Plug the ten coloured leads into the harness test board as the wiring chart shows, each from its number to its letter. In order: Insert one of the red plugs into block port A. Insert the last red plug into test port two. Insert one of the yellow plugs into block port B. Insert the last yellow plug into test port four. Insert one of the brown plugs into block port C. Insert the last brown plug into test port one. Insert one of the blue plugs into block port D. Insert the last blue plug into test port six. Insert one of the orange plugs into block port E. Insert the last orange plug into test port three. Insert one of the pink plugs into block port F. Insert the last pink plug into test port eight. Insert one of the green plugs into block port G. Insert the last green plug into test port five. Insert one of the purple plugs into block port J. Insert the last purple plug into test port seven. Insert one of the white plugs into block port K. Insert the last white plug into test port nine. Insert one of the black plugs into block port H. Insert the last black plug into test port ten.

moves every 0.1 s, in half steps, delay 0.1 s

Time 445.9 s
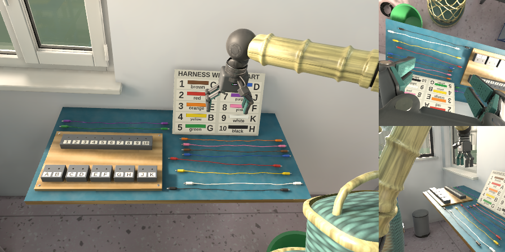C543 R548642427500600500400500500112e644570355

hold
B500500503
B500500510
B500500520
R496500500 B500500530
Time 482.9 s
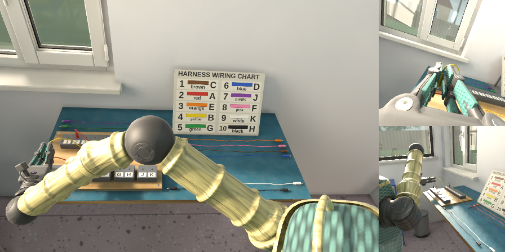C543 R396694410493500600600500507011e491616360

R518546482e488518496
R510532504
R504518516
R500508517
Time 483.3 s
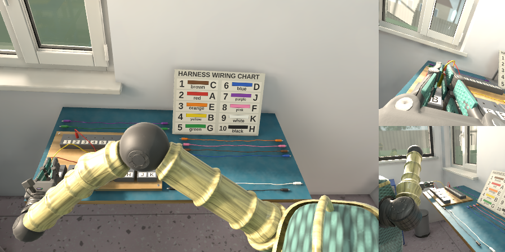C543 R400704405494500600600500506011e488619359

R501502513
R500500506
hold
hold
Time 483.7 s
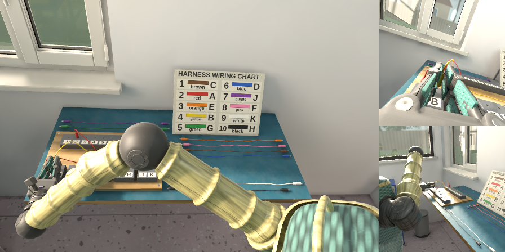C543 R400705408494500600600500506011e488620360

hold
hold
hold
R500502500
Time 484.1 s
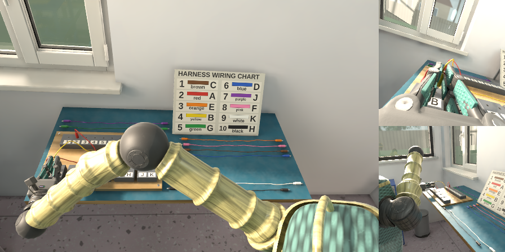C543 R400705408494500600600500506011e488620360

R501506502501500502500
R501510502
R501512502503500501500
R502512499
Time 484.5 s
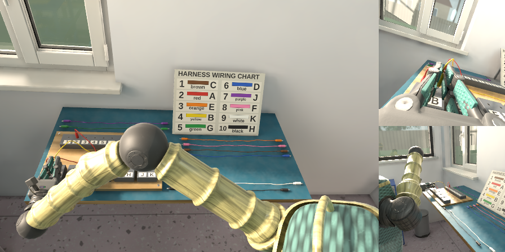C543 R400706408494499600600500506011e488621360

R502512499
R500510500e499508507
R500508500
R500510500
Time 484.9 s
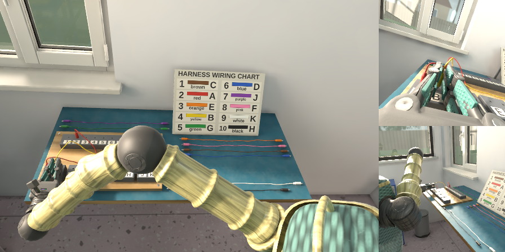C543 R400709408494498600600501506011e487623360

R500510500
R501512502
R501514502
R501516502
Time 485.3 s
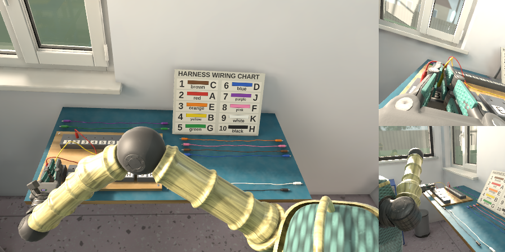C543 R400709408494498600600501506011e486624360

R501518502
R501520502
R500518500
R500520500
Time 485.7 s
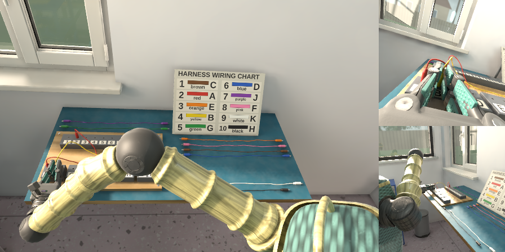C543 R400711408494497600600501506011e486625360

R498502501500500500500
R499502503497500499500
hold
hold
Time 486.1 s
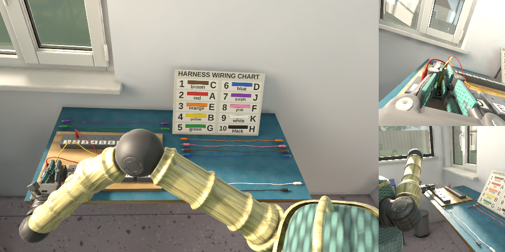C543 R400711408494497600600501506011e486625359

hold
hold
hold
R501502502498500501500
R501500502
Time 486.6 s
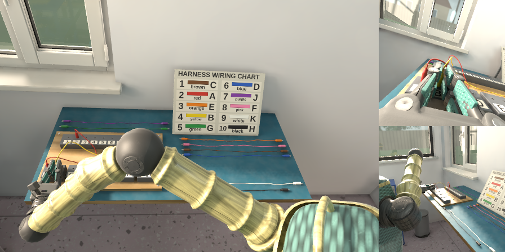C543 R400711408494498600600501506011e486625359

hold
R500498500
hold
hold
R500498500500500500510
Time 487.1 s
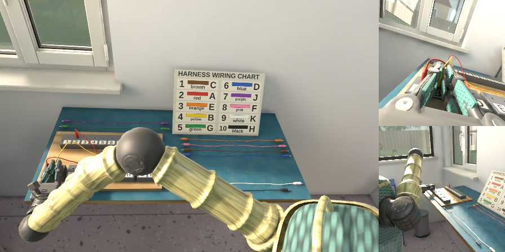C543 R400711408494499600600501506011e486624359

R500498500500500500507
hold
hold
R502498499
R501494493
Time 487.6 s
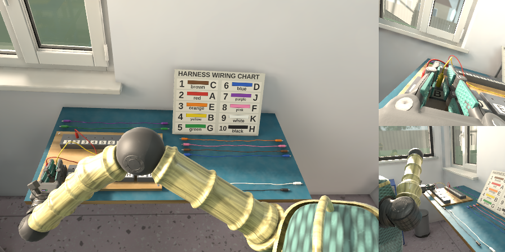C543 R400711408494499600600501506018e486624359

R502486488500502500500
R501470487498508501500
R503452486495516504500e507484497
R506432489494526507500e511480500
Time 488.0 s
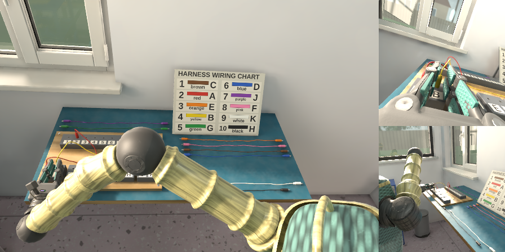C543 R400707406496499600600501504018e487622358

R513420495492534507514e512480502
R526414507490542508500e515480509
R545422516487548512500e517484521
R565440528487552512500e519484527
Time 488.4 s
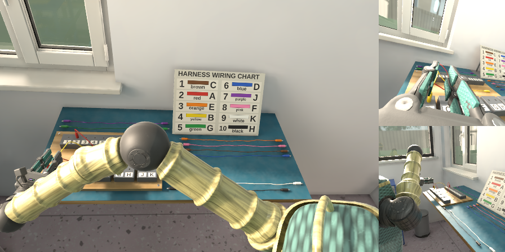C543 R403691405520506598598506480031e489618359

R581460534487552510500e519476516
R601478541489554511500e523466504
R612492543489554511500e524464497
R616506546487554512500e524468501
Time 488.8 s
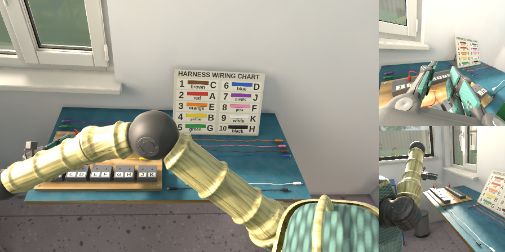C543 R420682413554518582582511444032e494612362

R611516546487554512500e524476516
R608532543487552512500e518486523
R606546543486554512500e521496541
R600560539486554512500e514506544
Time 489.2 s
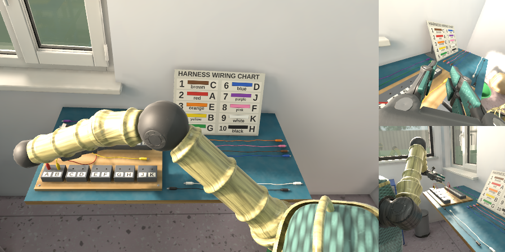C543 R444685422578530554554510416032e499606365

R594570540487552512500e515514554
R584574533489548511500
R575572530489542509500
R557560524492532507500
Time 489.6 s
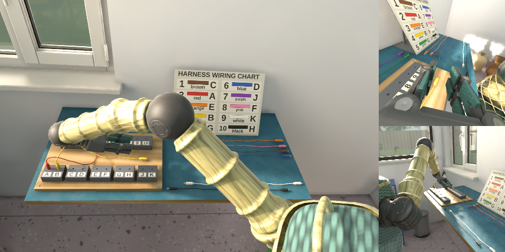C543 R464699430589541519519504402032e503608377

R541548516496522506500
R524530505497514503500
R512518504
hold
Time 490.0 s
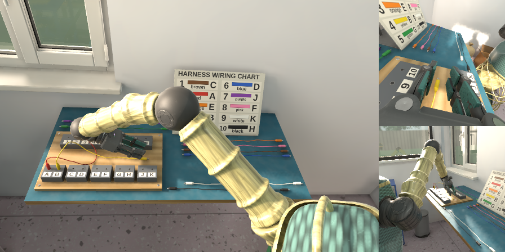C543 R474710434589545501501500400032e506612387

R500502500
hold
hold
R500508500500500500486
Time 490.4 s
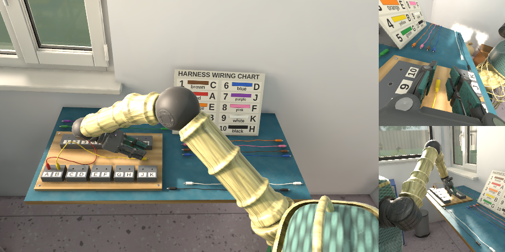C543 R474711435589545500500500400032e506612388

R501514497
R501522497
R499526498499500503500
R500522500
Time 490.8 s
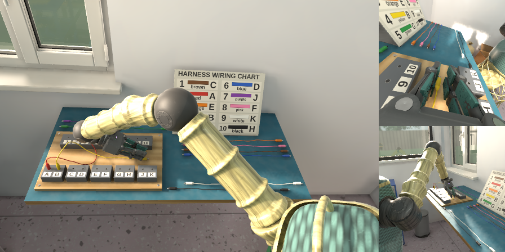C543 R474715435589545500500500400018e506614388

R500514500
hold
R499502498
R500500500500500500482
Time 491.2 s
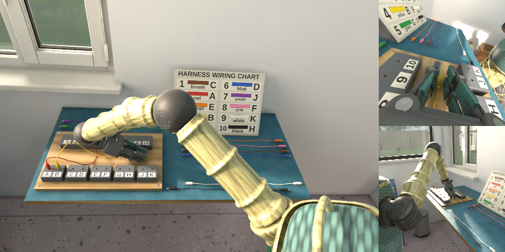C543 R474717435589546500500500400018e505615389

hold
R500500500
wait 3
R500494500
R500486500498498501500
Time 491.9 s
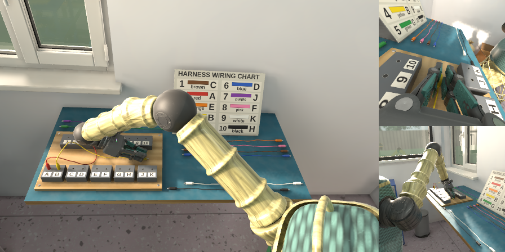C543 R474717435589546500500499400010e505616389

R496478502496494506500
R492472501491490510500
R487464505484484515500e536466514
R484460509479480522500
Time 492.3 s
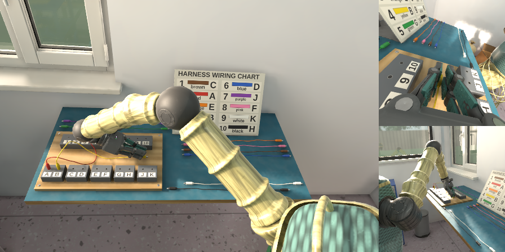C543 R473713435587549502504496400010e507612388

R479460511472474526500
R475464512469470530500
R472472516468468532500
R471478520466466533500
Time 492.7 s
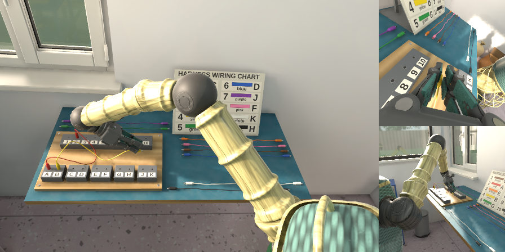C543 R469705437576565506525479406010e519603394

R470484521466466533500
R466488522467466535500
R464492523467466535500
R467496524466466533500
